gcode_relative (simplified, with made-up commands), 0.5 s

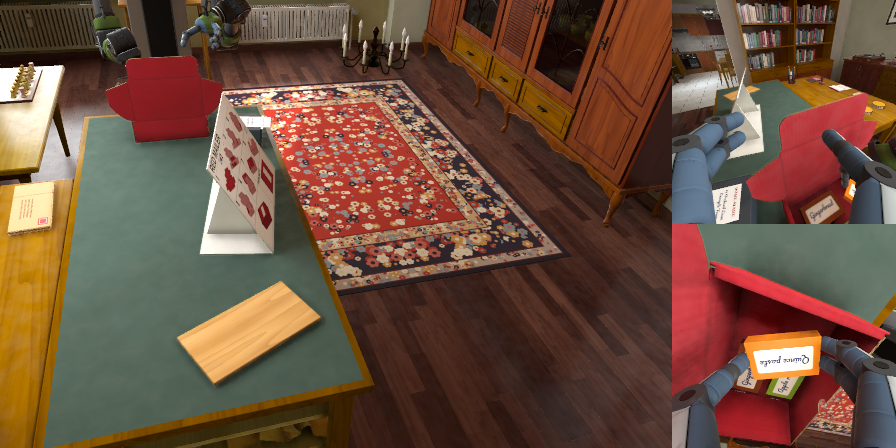R 655 -107 82, -6 11 -99, -92 -40 1, 73, tips 0 -45 145, 12 45 147, -12 45 147. L 711 73 324, 87 -42 -25, -46 -88 -13, 85, tips 0 51 146, 12 -51 146, -12 -50 146. Base. Camera 2459 -90 942, -74 29 -61, 32 95 6

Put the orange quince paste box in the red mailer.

T1 G91 G1 X-0.3 Y-1.7 Z-38.0 A0.0 B-0.1 C-1.5 S57.6
T2 G91 G1 X23.3 Y-35.2 Z19.3 A0.0 B0.0 C0.0 S41.8
T2 M100 (thumb) 0.0 -18.8 0.0
T2 M100 (index) 0.0 18.7 -0.4
T2 M100 (middle) 0.0 18.1 0.0
